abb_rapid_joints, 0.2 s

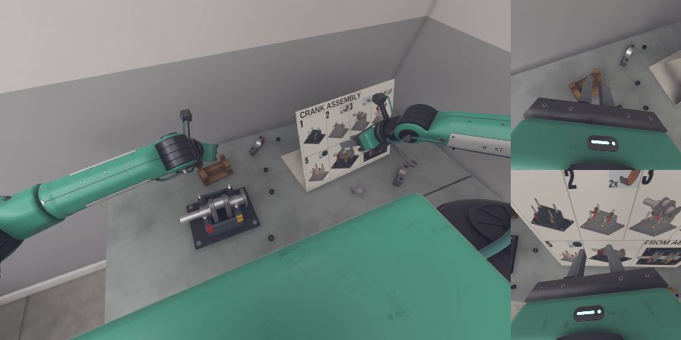R joints 67 103 -91 125 -114 33 20, 451 -499 178, 58 12 -81, 23 -97 2, 40. L joints 67 23 -85 109 -149 67 59, 599 -57 173, 60 -37 -71, -53 -85 -1, 14. Torso joints 782. Base. Head -22 54. Camera 122 -30 683, 54 -22 -81, -37 -93 0
T_ROB_R: MoveAbsJ [66.8,102.6,-90.7,125.2,-114.3,33.2,20.4], vmax, fine, tool0;
T_ROB_R: g_MoveTo 39.8;
T_ROB_L: MoveAbsJ [66.6,23.0,-85.0,108.7,-149.1,66.8,59.0], vmax, fine, tool0;
T_ROB_L: g_MoveTo 13.5;
Set_torso [781.5];
Set_base [0.0,0.0,0.0];
Set_head [-22.0,54.0];

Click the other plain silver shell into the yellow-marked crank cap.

T_ROB_R: MoveAbsJ [68.9,100.7,-96.1,127.0,-134.9,39.9,53.0], vmax, fine, tool0;
T_ROB_L: MoveAbsJ [66.7,30.3,-83.5,118.1,-149.5,72.3,63.4], vmax, fine, tool0;
Set_torso [783.5];
Set_head [-22.1,53.9];
